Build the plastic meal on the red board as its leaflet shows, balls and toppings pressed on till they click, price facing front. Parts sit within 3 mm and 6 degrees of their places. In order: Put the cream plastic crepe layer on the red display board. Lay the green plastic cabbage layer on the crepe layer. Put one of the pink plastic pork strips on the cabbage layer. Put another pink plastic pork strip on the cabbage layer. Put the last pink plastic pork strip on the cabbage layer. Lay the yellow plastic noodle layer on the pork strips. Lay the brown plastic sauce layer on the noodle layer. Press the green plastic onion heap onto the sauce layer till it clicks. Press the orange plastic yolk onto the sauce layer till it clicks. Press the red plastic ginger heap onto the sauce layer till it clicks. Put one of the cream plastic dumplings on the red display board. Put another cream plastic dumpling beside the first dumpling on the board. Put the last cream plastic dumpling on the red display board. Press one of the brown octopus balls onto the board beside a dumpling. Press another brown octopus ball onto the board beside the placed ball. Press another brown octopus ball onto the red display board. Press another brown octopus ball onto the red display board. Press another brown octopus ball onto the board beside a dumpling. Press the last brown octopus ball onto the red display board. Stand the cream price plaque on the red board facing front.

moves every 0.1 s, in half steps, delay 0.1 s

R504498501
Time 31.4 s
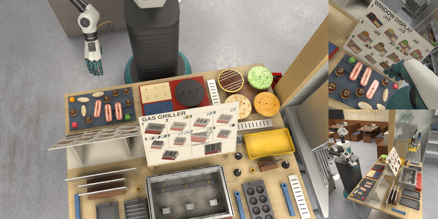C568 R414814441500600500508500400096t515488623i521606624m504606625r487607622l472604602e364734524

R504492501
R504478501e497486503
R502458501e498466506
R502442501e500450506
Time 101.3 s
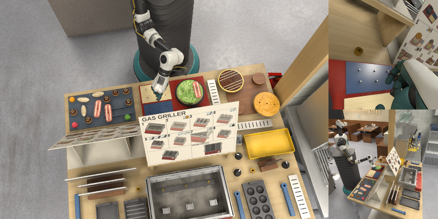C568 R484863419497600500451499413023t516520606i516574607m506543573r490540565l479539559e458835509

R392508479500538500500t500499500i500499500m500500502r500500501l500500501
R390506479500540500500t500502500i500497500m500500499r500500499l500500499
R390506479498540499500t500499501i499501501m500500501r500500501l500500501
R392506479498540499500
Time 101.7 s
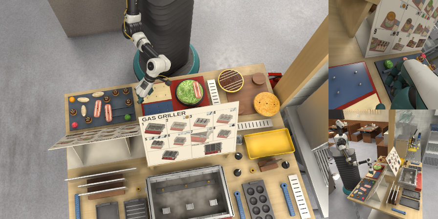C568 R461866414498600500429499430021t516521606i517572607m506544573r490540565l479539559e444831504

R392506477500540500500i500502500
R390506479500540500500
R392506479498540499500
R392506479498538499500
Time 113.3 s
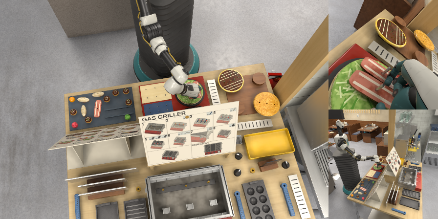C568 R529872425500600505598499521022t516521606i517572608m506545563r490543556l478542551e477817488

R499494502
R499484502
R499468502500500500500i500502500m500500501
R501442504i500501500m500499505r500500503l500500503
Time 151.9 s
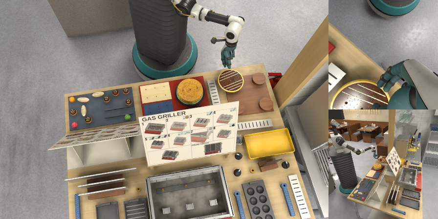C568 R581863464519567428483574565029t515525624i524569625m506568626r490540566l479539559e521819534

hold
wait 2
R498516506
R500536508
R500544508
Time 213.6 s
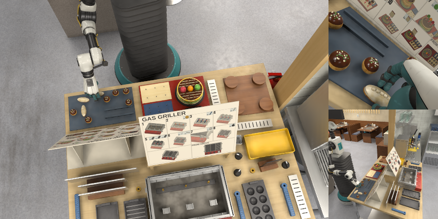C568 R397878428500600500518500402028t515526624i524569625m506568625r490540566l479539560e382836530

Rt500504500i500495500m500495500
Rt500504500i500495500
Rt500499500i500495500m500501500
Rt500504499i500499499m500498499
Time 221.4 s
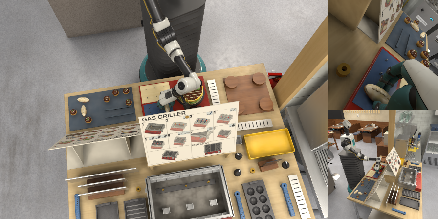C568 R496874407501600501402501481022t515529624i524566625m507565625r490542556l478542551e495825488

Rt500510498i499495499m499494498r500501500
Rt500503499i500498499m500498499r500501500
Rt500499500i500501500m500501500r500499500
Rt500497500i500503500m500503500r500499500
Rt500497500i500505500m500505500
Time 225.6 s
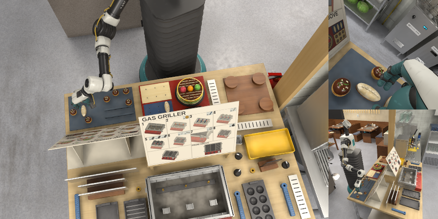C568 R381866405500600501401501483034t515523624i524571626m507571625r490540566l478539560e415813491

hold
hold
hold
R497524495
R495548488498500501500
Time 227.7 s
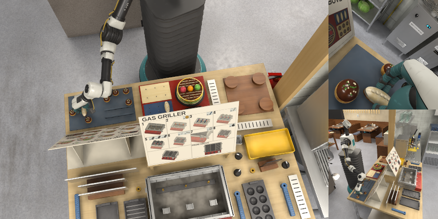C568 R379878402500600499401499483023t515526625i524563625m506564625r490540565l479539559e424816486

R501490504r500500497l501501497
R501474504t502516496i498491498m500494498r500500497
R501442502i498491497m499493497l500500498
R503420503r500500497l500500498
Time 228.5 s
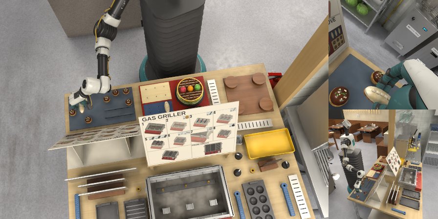C568 R379865403499600500401499483021t515527625i524563626m506564625r490541558l478541553e417813488

R501496502
R518494503
R545492504m500494498r500501499l500501499
R576492504501502498500
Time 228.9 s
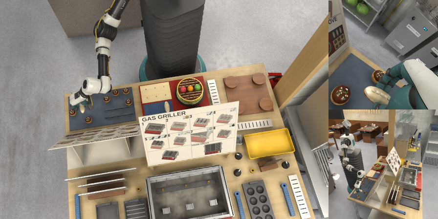C568 R383865403500600499401499483021t515527625i524563626m506564625r490542556l478542552e418814489

R596492503
R612492501
R615494502
R614496501500502500500
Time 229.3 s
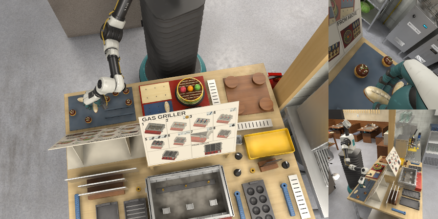C568 R404864403500600500401500484021t515527625i524563626m506564625r490542556l478542551e427821489

R614498501
R614498501
R613500503
R613502503501502498500
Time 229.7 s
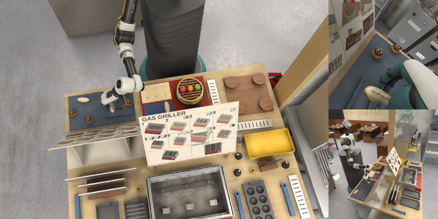C568 R427865403500600500401500485021t515527625i524563626m506564625r490542556l478542551e444828488

R613502503
R615502502500502500500
R615504502
R613506503500502500500
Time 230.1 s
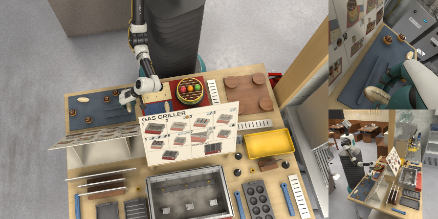C568 R450866404500600500401500486021t515527625i524563626m506564625r490542556l478542551e463830486

R613508503
R611508503501502498500
R612510501t501516496r499501500
R601510502
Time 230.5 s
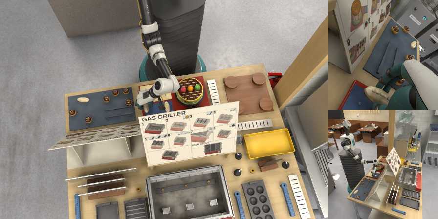C568 R473868404501600500401501488021t514527625i524563626m506564625r490543556l478542551e481828485

R578508504
R545502504
R518498503
hold
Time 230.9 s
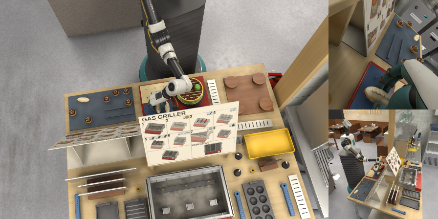C568 R484870404501600500401501488021t514527625i524562626m506564625r490543556l478542551e488826485

hold
hold
R501504502500502500500
R503508505502504501500
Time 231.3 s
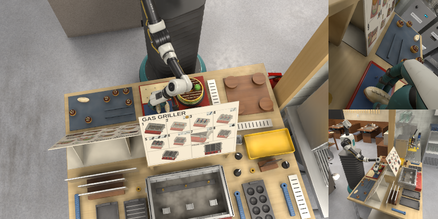C568 R484870404501600500401501488021t514527625i524562626m506564625r490543556l478542551e488826485

R503510505502504501500
R501508502
R499506502
R499504502
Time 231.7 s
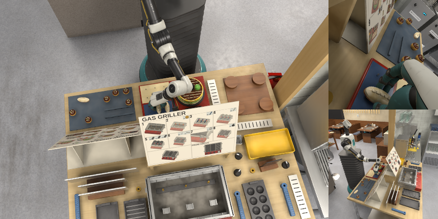C568 R484873404501600501401501490021t514527625i524562626m506564625r490543556l478542551e488825484

R501506502
R501506502
R501502502
hold
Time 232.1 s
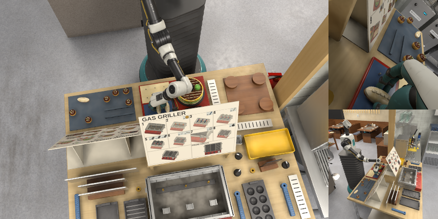C568 R484874404501600501401501490021t514527625i524562626m506564625r490543556l478542551e488825484

hold
Rt501508498i499496499m500497499
R501498502t501500500i500499500m500499500
Rt500498500i500502500m500502500
Rt500496500i500504500m500504500
Rt500495500i500509500m500507500r500499502l500499501
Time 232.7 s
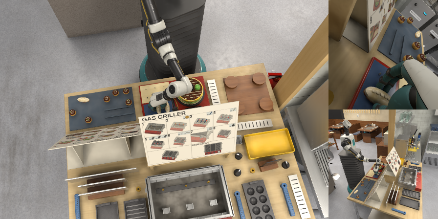C568 R484874404501600501401501490026t514524625i524564626m506566625r490543556l478542551e488825485

Rt501498500i500509500m500505500r500500504l501498505
Ri500508500m500502500r500499504l500499503
Rt501501500i500505500r501497504l501498503
R499492502r500498504l501498503
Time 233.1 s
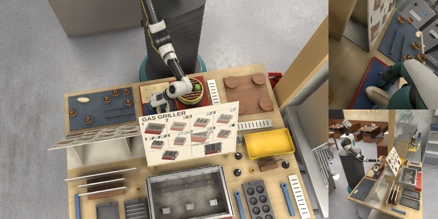C568 R484874404501600501401501490035t515522625i524572625m506571625r490541561l478540555e488825485

R499482502t500501500r500498503l501499504
R499466502i500499500r500500502
R501452504499502502500i500497500r500500502
R500450516i500497500l500500501
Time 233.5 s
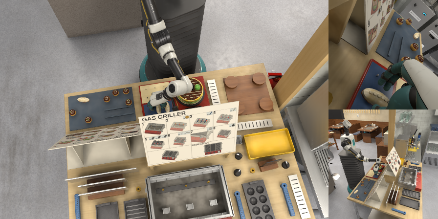C568 R484869404500600501400501490034t515523625i524573625m506571625r490540565l479539559e488825484

R496460538500500500500i500498500
R494476544r500500501
R497488528
hold
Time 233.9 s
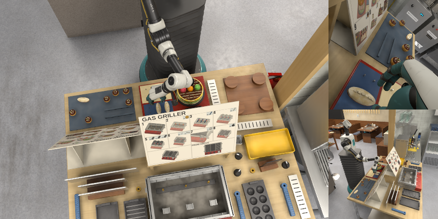C568 R483864411501600501401501490033t515523625i524571625m506571625r490540566l478539560e488829489

hold
hold
hold
hold
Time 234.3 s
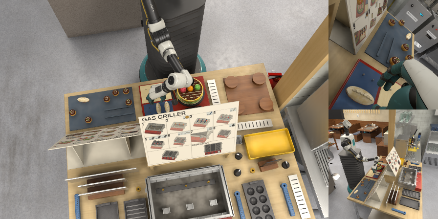C568 R483864410500600501400501490033t515523625i524571625m506571625r490540566l478539560e488829489

B497498495
B490493481
B481487465
R492496506 B476484457
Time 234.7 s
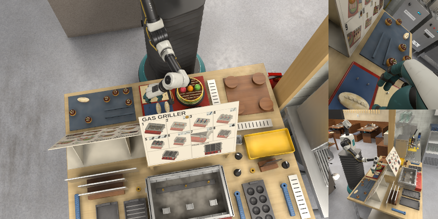C568 R472864414500600501400500495033t515523625i524571625m506571625r490540566l478539560e480829493

B478485460
B486491475
hold
hold
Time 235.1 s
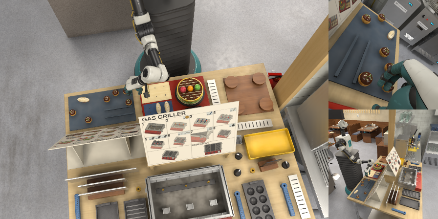C568 R452864423501600500400501503033t515523625i524571625m506571625r490540566l478539560e469829499

hold
hold
hold
hold
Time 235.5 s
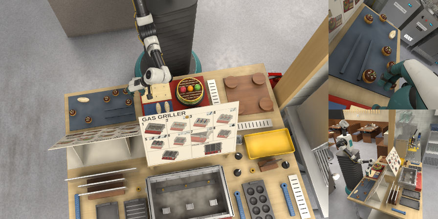C568 R454864421501600501400500503033t515523625i524571625m506571625r490540566l478539560e469829499

hold
hold
hold
hold
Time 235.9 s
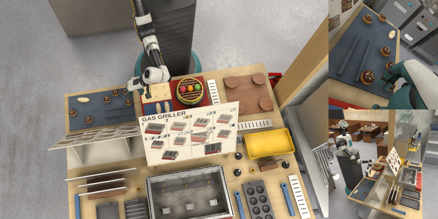C568 R454864421501600501400501503033t515523625i524571625m506571625r490540566l478539560e469829499

R472496503500484500500t500499500i500501500m500501500
R441498503500468500500
R412500505500452500500
R398498504498444499500
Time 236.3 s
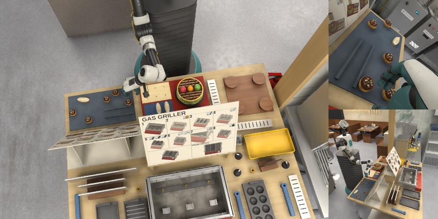C568 R444864421501600501401501484035t515522625i524572625m506572625r490540566l478539560e460833503

R391498504498440499500
R394496503498438501500
R394498503498438501500
R391498504499438502500
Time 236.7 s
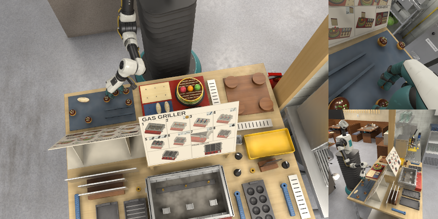C568 R421865421500600501417500444035t515522625i524572625m506572625r490540566l478539560e433836513

R391498504500438500500
R391496504498438499500
R391496504498438499500
R394498503499440498500
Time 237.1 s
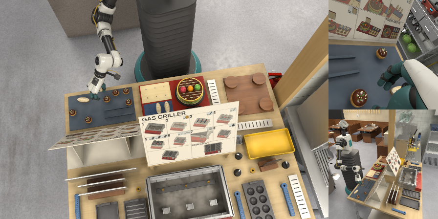C568 R399865422499600501450500413035t515522625i524572625m506572625r490540566l478539560e399821523

R394498503501440498500
R396498501498442499500
R415494500498454499500
R438494500498468499500
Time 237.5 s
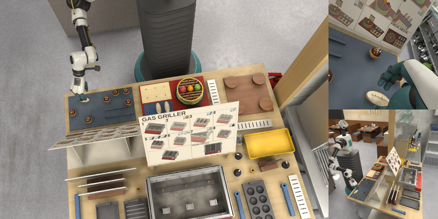C568 R379866422500600501488501401035t515522625i524572625m506572625r490540566l478539560e380796524

R467494501498484499500
hold
R499496502500500500500
hold
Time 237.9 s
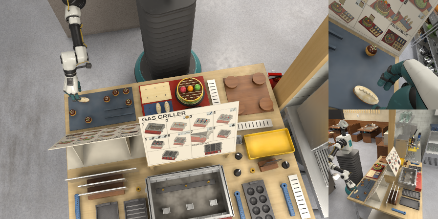C568 R374865422500600500495500400035t515522625i524572625m506572625r490540566l478539560e379792523

hold
hold
R510524494
R518548488
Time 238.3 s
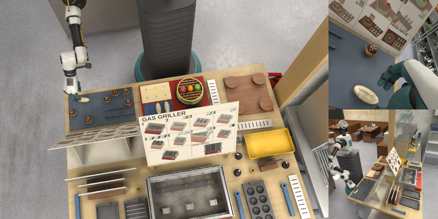C568 R374867421500600500495500400035t515522625i524572625m506572625r490540566l478539560e380796523

R520556489
R512544493
R504530499
R501518502
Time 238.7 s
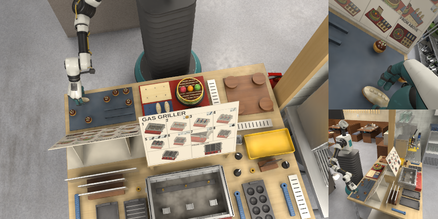C568 R377877419500600500495500400035t515522625i524572625m506572625r490540566l478539560e389809521

R501506502
hold
hold
Rt501506500i500495500m500495500
hold
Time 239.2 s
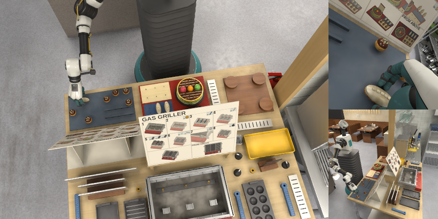C568 R377878419500600500495500400035t515522625i524571625m506571625r490540566l478539560e389810521

Rt500506500i500495500m500495500
Rt500507500i500495500m500495500
R502502501t500507499i500495500m500495500
Rt500502499i500495500m500495500
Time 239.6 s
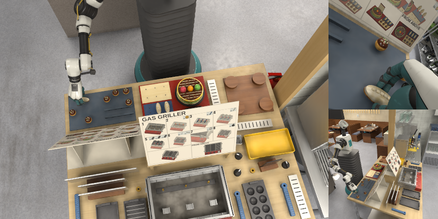C568 R377878420500600500495500400024t515526625i524565626m506565626r490540566l478539560e389810521

Rt501508498i500498499m500498499
Rt501514497i499497499m500497498r500501498l501501498
R503500503t502520495i499495498m500495497r500500497
R501490502t501518495r500500497l501500497
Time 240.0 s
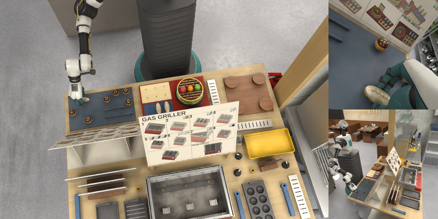C568 R377878420500600500495500400022t515527625i524564625m507564625r490540564l479540558e389810521

R502474501i499493498m499493498r500500497l500500498
R500442500i499492498m499492497r500500497l500500498
R504420501r500500497l500500498
R504436501
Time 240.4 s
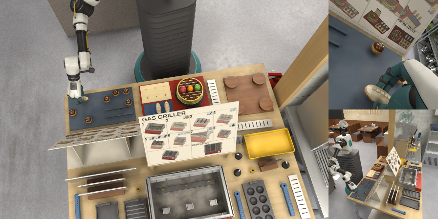C568 R377868419500600500495500400022t515528624i524565626m506565625r490540561l479540555e383801523

Rt502515496r500501497l500501498
hold
Rr500501498l500501498
hold
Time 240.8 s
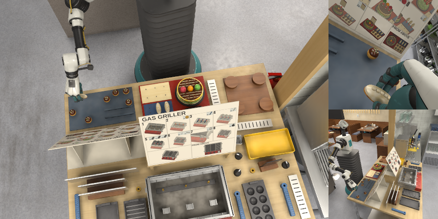C568 R377866419500600500495500400022t515528624i524565626m506564625r490541558l478541553e381798522

Rr500501498l500501498 B501504502
B503514507
B506529513
Rt501515496r499502500 B508542519
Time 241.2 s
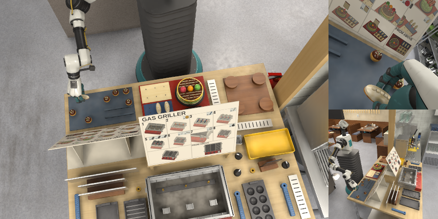C568 R384866418501600500497500400022t515528624i524565626m506564625r490542556l478542551e388797521

R514490504 B510552524
B510556526
B510555526
B509547522
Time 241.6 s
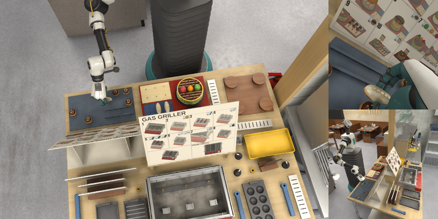C568 R421865413500600500504500400022t515528624i524565626m506564625r490543556l478542551e414797516

B507535516
B504520510
hold
hold
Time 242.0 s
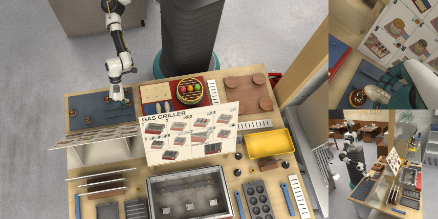C568 R436865412500600500508500400022t515528624i524565626m506564625r490543556l478542551e426798514

hold
hold
hold
hold
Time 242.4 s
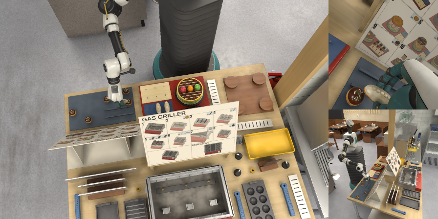C568 R434866412500600500507500400022t515528624i524565626m506564625r490543556l478542551e425797515

hold
hold
Ri498491497
hold
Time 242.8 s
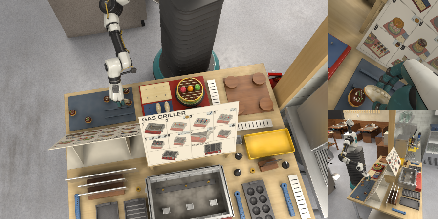C568 R434866412500600500508500400022t515528624i524564626m506564625r490543556l478542551e426797515

hold
R510494501500508500500
R519492499500518500500
R528492495500528500500
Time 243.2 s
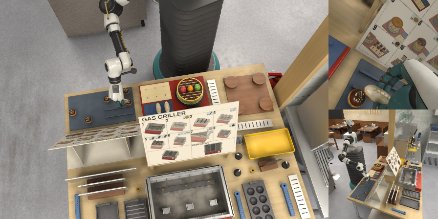C568 R436865412500600500502500400022t515528624i523564625m506564625r490543556l478542551e426799515

R533492492500534500500
R535494493500538500500
R537494493499538502500
R535496493499538502500
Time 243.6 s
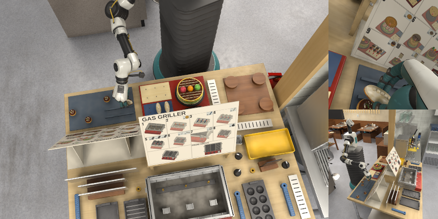C568 R442864410500600500477500403022t515528624i523564625m506564625r490543556l478542551e434810514

R535498493500536500500
R535498493500536500500
R535498493502538501500
R535500493502538501500
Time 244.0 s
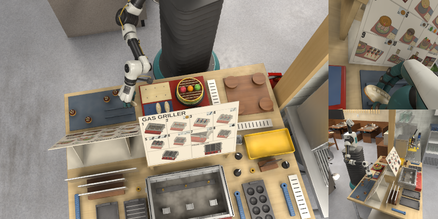C568 R449865408501600500452500412021t515528624i523564625m506564625r490543556l478542551e447821510

R535500493500536500500
R535502493499536502500
R535502493499538502500
R535502493500538500500
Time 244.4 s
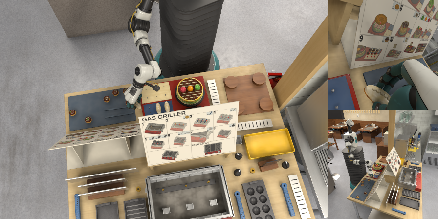C568 R456866407500600500431500428021t515528624i523564625m506564625r490543556l478542551e462827505

R535502493500536500500
R533504492500536500500
R533504492500536500500
R535506495500538500500
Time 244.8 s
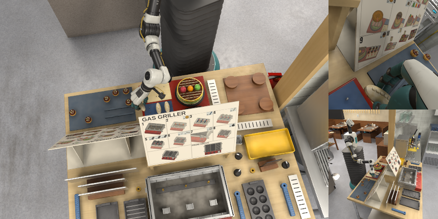C568 R463867405501600500415501448021t515528624i523564625m506564625r490543556l478542551e476827498

R535506495502538501500
R535508495502536501500
R533506492499536502500
R528506495499530502500
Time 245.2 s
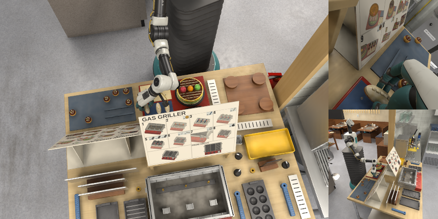C568 R469869403501600500404501472021t515528624i523564625m506564625r490543556l478542551e488824491

R521502497500522500500
R510500501500512500500
R503498503
hold
